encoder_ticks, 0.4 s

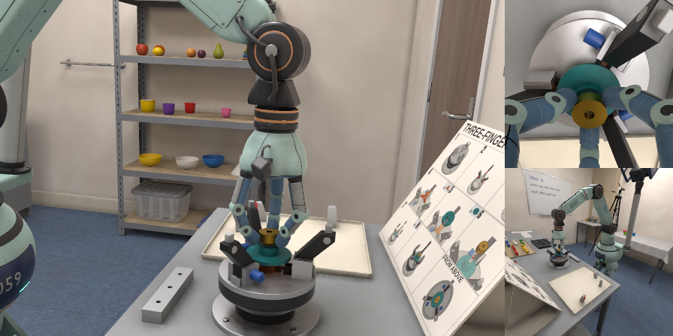R joints 4 25 92 1 53 -153, 508 -37 128, 0 0 -100, -86 52 0, 27, tips 0 -21 147, 19 11 147, -18 11 147. Torso joints 230. Base. Camera 595 -646 372, -18 95 -24, 98 20 4
2094,2336,3097,2057,2649,303,27,0,-21,147,19,11,147,-18,11,147,230,0,0,2048

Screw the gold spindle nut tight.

2094,2335,3099,2057,2648,881,9,0,-9,142,3,2,140,-5,3,140,230,0,0,2048
